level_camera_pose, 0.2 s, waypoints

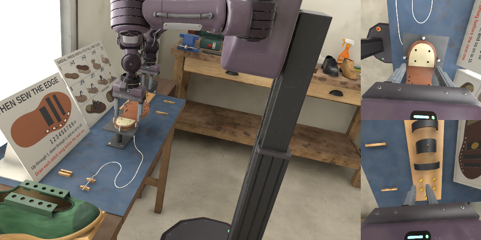R -95 567 1489, 0 100 0, -98 0 20, 24. L -124 516 1028, 0 100 0, -98 0 22, 76. Base. Camera 646, 6 44 89, 99 -14 0
R476642622500600500402500520024 L469629507500600500402500522076 B500500500

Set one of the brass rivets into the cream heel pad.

L469625506500600500402500522076
